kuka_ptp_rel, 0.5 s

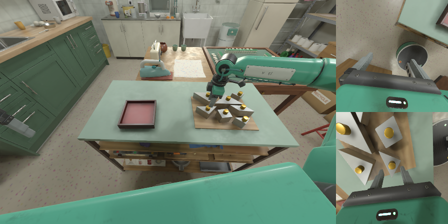R joints 108 60 -111 112 -84 81 -19, 532 -313 123, 0 1 -100, -94 34 0, 48. L joints 103 91 -79 127 -75 109 -141, 369 445 249, 0 0 -100, 0 -100 0, 110. Torso joints 547. Base. Camera 130 -11 554, 64 -10 -76, -15 -99 0

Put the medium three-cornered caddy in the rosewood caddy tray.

R: PTP_REL {A1 -1.74, A2 -0.08, A3 -0.48, A4 0.02, A5 -1.54, A6 -1.56, A7 0.29}
